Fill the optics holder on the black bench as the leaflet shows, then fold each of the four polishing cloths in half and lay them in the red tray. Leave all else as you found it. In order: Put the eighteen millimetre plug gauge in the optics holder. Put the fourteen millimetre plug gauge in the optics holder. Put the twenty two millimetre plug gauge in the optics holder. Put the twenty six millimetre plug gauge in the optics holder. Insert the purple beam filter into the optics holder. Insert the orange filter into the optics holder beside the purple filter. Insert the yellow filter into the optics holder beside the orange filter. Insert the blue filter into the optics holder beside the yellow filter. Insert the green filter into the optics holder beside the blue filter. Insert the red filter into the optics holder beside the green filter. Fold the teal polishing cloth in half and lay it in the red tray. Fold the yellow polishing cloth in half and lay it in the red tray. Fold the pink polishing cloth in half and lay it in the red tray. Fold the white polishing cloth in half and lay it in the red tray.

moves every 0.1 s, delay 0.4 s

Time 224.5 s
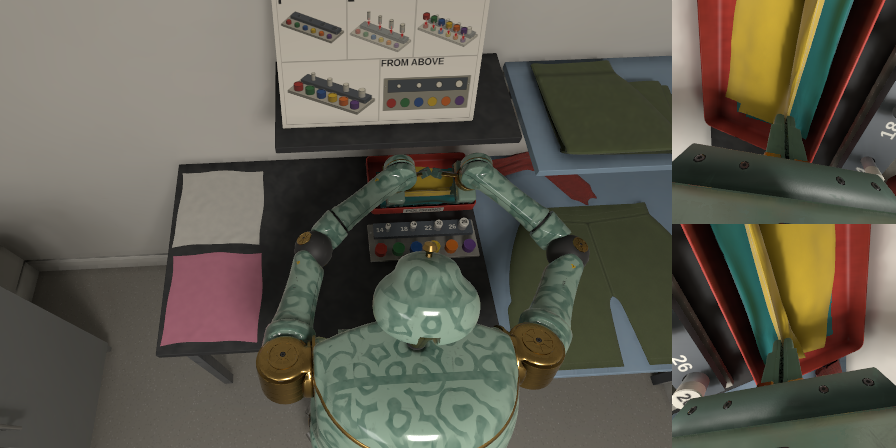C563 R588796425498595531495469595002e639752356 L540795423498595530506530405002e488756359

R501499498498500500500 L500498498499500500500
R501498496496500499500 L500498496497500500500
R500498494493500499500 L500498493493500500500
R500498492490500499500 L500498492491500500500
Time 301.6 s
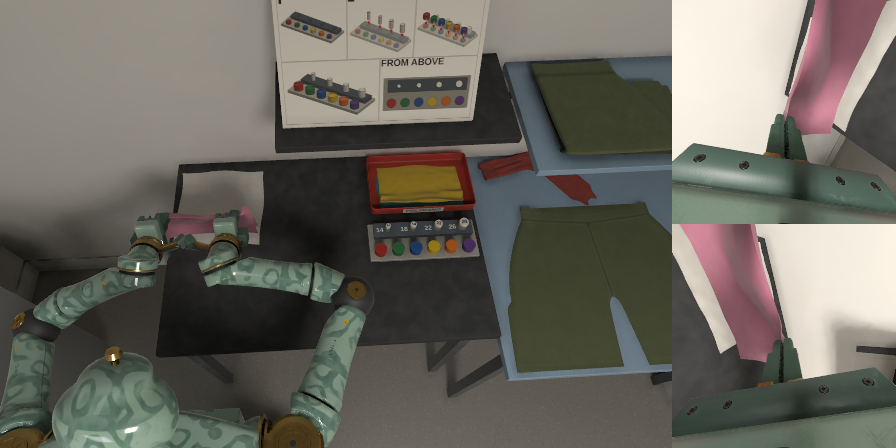C563 R438758385495550586497413550002e511740324 L394757384495550587503587450002e335758312

B516448500
B518443501
B519439500
B519437500
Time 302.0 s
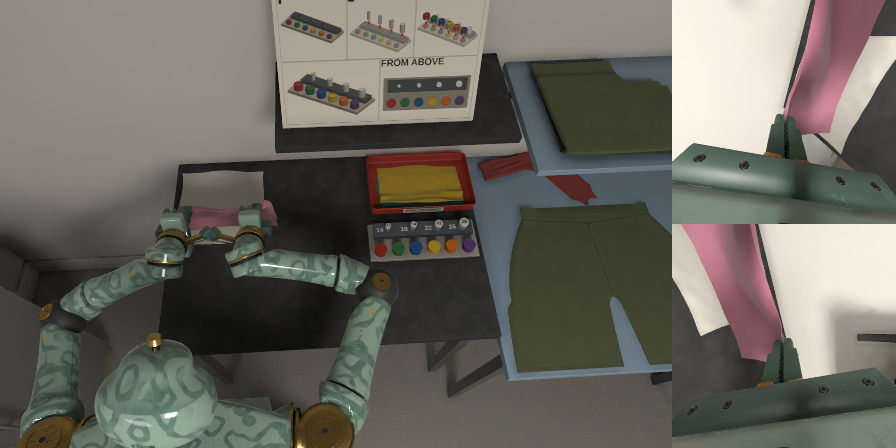C563 R453758390495550586497413550002e524740329 L409757389495550587503587450002e348758317

B520435500
B521433500
B521432500
B520434500
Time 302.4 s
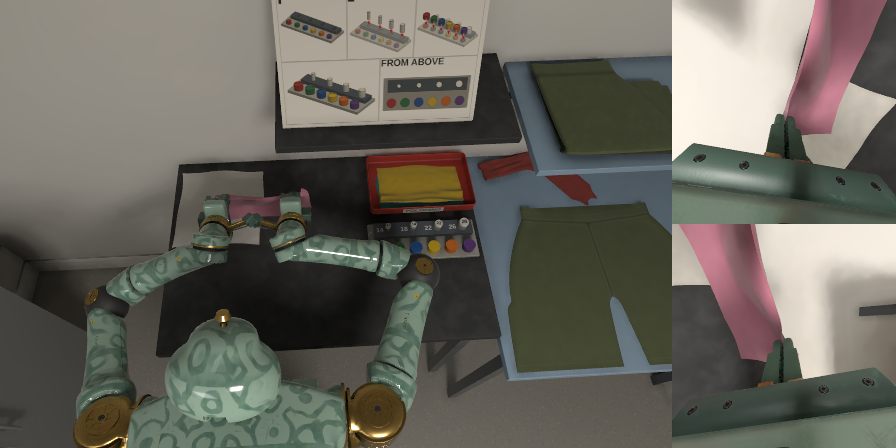C563 R477758399495550586497414550002e547740337 L433757398495550587503587450002e371758325

L500499499 B520436500
B519439500
B518442500
B516447500
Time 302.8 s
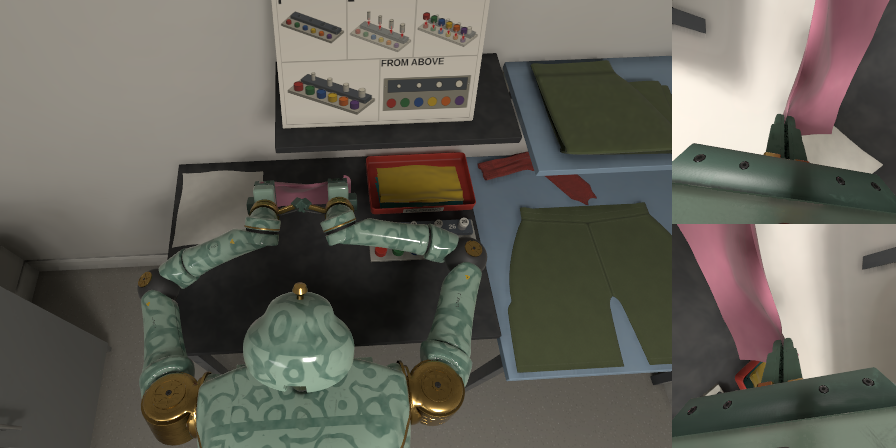C563 R504758410495550586497414550002e575740348 L461757409495550587503587450002e398758335

B514452500
B512459500
B511466500
B509473501
